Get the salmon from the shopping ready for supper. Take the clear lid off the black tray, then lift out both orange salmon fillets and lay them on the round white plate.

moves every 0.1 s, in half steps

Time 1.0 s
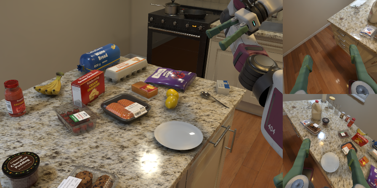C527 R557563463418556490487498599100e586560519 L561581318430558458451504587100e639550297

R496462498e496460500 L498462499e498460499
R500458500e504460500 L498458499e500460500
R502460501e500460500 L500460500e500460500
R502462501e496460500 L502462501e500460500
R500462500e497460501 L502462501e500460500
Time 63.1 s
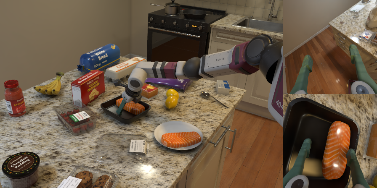C527 R486672540479588543567482572095e553605503 L561564317430558458451504587100e638531296

hold
hold
R505518507503502495500
hold
hold
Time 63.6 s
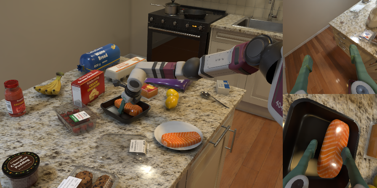C527 R486671540479588543567481571068e552605502 L561564316430558458451504587100e638531296

hold
hold
R505518507
R504518506
hold
R505518507
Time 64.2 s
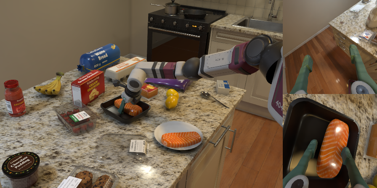C527 R486671540479588543567481571067e552605502 L561564317430558458451504587100e638530296

hold
R505518507500500496491
hold
hold
hold
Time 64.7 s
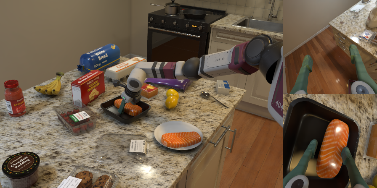C527 R486672540479588543567481572067e552605502 L561564317430558458451504587100e638531296

hold
hold
R504516506
R503502504
R503488504498502499525
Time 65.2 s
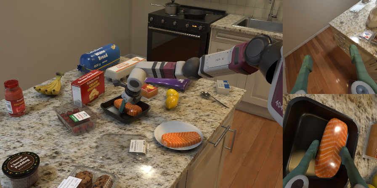C527 R487671540481588543567480571059e553605503 L561564317430558458451504587100e638531296

R503476504493502505500
R506468501487500509500
R510470498480500512500
R509476496480500512500
R506486496486500511500
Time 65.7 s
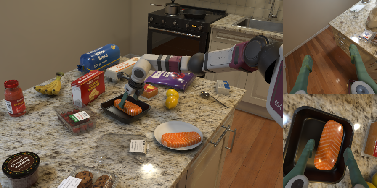C527 R488665541474591533569493572080e560602510 L560564317430558458451504587100e638531296

R503494499490500506500
hold
hold
hold
R501500498
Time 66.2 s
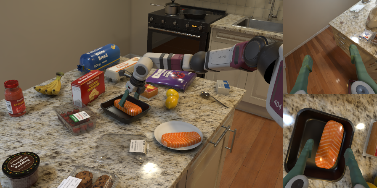C527 R488664540471591528569500573084e561602511 L560564318430558458451504587100e638531296

hold
hold
R495508506
R488518510
R489524508
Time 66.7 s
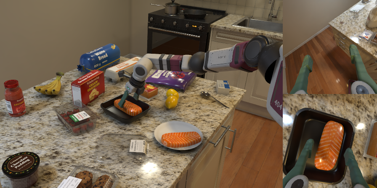C527 R487665541471592528569500572084e559602509 L560564318430558458451504587100e638531296

R496526504
R499526502
R500524500
R500520500
R500516500
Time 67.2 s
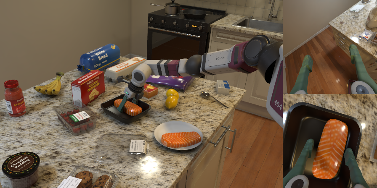C527 R486672542471592528569500572084e556604506 L560564317430558458451504587100e638531296

hold
R500502500
hold
R500500500500500500460
R500500500500500500460
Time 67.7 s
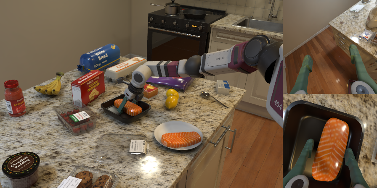C527 R486673542471591528569500572084e555604506 L560564317430558458451504587100e638531296

R500500500500498500460
hold
R502500501500500500460
R500500500500502500466
hold
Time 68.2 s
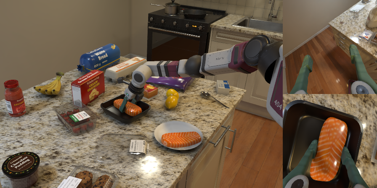C527 R486673542471591528569500572059e555604506 L560564318430558458451504587100e638531296

hold
hold
hold
hold
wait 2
R500500500500498500494
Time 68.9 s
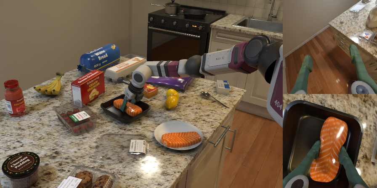C527 R486673542471591528569500572045e555604506 L560564317430558458451504587100e638531296

hold
hold
hold
hold
hold
hold
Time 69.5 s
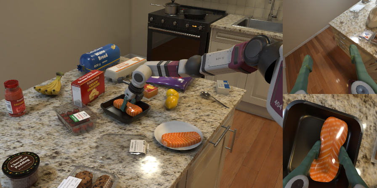C527 R487673542471591528568500573043e556604506 L560564317430558458451504587100e638531296

R500486500
R501468498502500501507
R503452499
R507444495501500503500
R522440480502492505500
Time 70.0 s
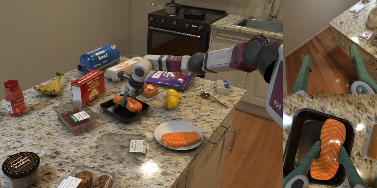C527 R487664541470591529568499573044e561602510 L560564318430558458451505587100e638531296

R540446462502484505500
R558460447503476504500
R568474436503472504500
R573484432502468505500
R572488429503466504500
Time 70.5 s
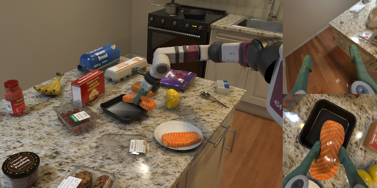C527 R502655527459588525550499586044e582592523 L560564318430558458451505587100e638531296

R572492429502464501500
R569496430501462498500
R568502432502460496500
R569506434502458496500
R568508436501456494500
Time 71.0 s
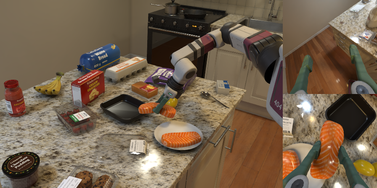C527 R519654510453587513520497598044e591574527 L560564317430558458451504587100e638531296

R565512439501456494500
R558522451505464494500
R549534465507476495500
R537542481507488495500
R528546494507496495500
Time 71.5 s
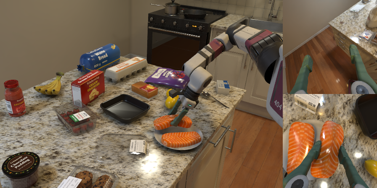C527 R536662497456590503488491599044e598580527 L560564317430558458451504587100e638531296

R516540499504498496500
R507530499502500496500
R503522499
R501518498501500498500
R501510498
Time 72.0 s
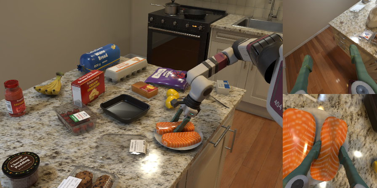C527 R538671496458591505487489599044e605593524 L560564317430558458451504587100e638531296

hold
hold
hold
R504500500
R507502499500500500524
hold
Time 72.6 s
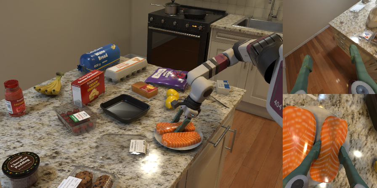C527 R539671496458591505487489599044e605593524 L560564317430558458451504587100e638531296

hold
R502498501
hold
hold
hold
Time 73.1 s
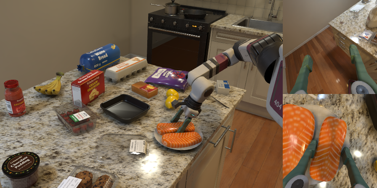C527 R539671497458591505487489599067e605593524 L560564318430558458451504587100e638531296

hold
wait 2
R501482498
R501462498
R501446498
R498438499498500499500
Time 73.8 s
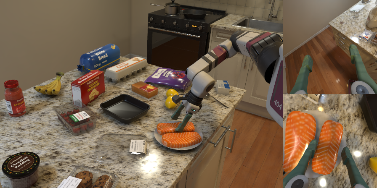C527 R539664497458591505487489599068e600581527 L560564318430558458451504587100e638531296

R487440498492500498500
R476442499487500498500
R473452500489502499500
R478470500494500499500
R482480500494500499500e409420436
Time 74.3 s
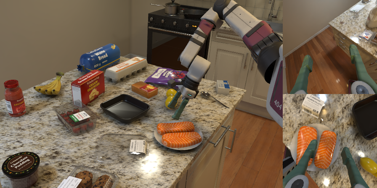C527 R534650496459591498488497599068e578549521 L560564317430558458451504587100e638531296

R492486498494500499500e423438440
Re465476471
hold
R501500503
hold
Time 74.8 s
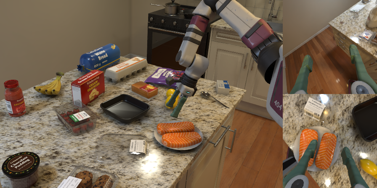C527 R533649496460591495488500599068e568541513 L560564317430558458451504587100e638531296

hold
hold
R498492499e498492499 L499494497e500494500
R498478499e498478499 L501478498e500480500
R500464500e496462496 L500464500e500466500
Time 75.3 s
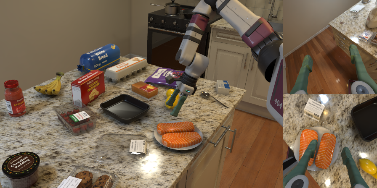C527 R533648496460591495488500599068e568539513 L560563317430558458451504587100e638529296

R502456501e491452491 L502458501e500458500
R504456502e500458500 L502458501e498456499
R502468501e509472509 L500468500e498466499
R500484500e506488505 Le498484499
hold
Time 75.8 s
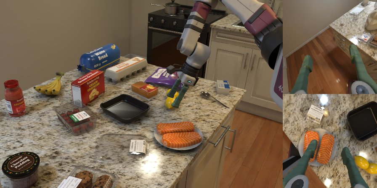C527 R533637496460591495488500599068e568530513 L560553317430558458451504587100e638519296

hold
hold
R500500500
hold
hold
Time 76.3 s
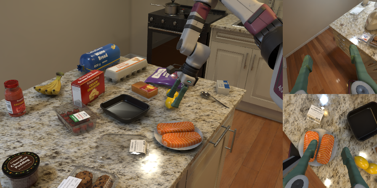C527 R533638496460591495488500599068e568530513 L560553317430558458451504587100e638519296

hold
hold
hold
hold
hold
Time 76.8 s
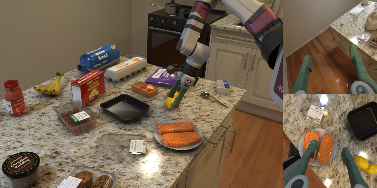C527 R533638496460591495488500599068e568530513 L560553317430558458451504587100e638519296

done
